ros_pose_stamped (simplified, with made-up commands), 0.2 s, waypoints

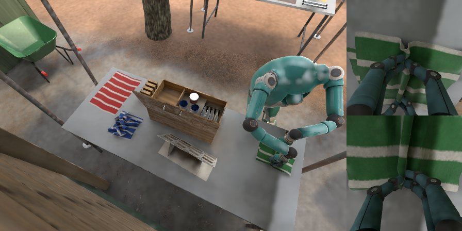R 531 -196 18, 1 0 -100, 54 84 1, 0, tips 0 -9 145, 12 9 147, -12 3 146. L 414 -116 19, 0 -2 -100, 53 85 -2, 0, tips 0 10 146, 12 -6 147, -12 -5 147. Base. Camera 792 -937 1382, -49 3 -87, 13 99 -3
right_pose: {position: {x: 0.5313, y: -0.1957, z: 0.0180}, orientation: {x: 0.279, y: 0.960, z: 0.002, w: 0.004}}
right_gripper: {position: 0.0000}
right_thumb: {thumb_x: 0.0000, thumb_y: -0.0092, thumb_z: 0.1452}
right_index: {index_x: 0.0115, index_y: 0.0088, index_z: 0.1466}
right_middle: {middle_x: -0.0115, middle_y: 0.0030, middle_z: 0.1457}
left_pose: {position: {x: 0.4140, y: -0.1159, z: 0.0188}, orientation: {x: 0.278, y: 0.961, z: -0.010, w: 0.003}}
left_gripper: {position: 0.0000}
left_thumb: {thumb_x: 0.0000, thumb_y: 0.0096, thumb_z: 0.1461}
left_index: {index_x: 0.0115, index_y: -0.0055, index_z: 0.1472}
left_middle: {middle_x: -0.0115, middle_y: -0.0054, middle_z: 0.1472}
base: {forward: 0.0000, left: 0.0000, turn_left: 0.000}

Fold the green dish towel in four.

right_pose: {position: {x: 0.5313, y: -0.1957, z: 0.0255}, orientation: {x: 0.281, y: 0.960, z: 0.002, w: 0.005}}
right_thumb: {thumb_x: 0.0000, thumb_y: 0.0071, thumb_z: 0.1373}
right_index: {index_x: 0.0115, index_y: -0.0046, index_z: 0.1409}
right_middle: {middle_x: -0.0115, middle_y: -0.0071, middle_z: 0.1404}
left_pose: {position: {x: 0.4138, y: -0.1149, z: 0.0248}, orientation: {x: 0.278, y: 0.961, z: -0.009, w: 0.001}}
left_gripper: {position: 0.0003}
left_thumb: {thumb_x: 0.0000, thumb_y: -0.0091, thumb_z: 0.1370}
left_index: {index_x: 0.0115, index_y: 0.0085, index_z: 0.1406}
left_middle: {middle_x: -0.0115, middle_y: 0.0082, middle_z: 0.1408}
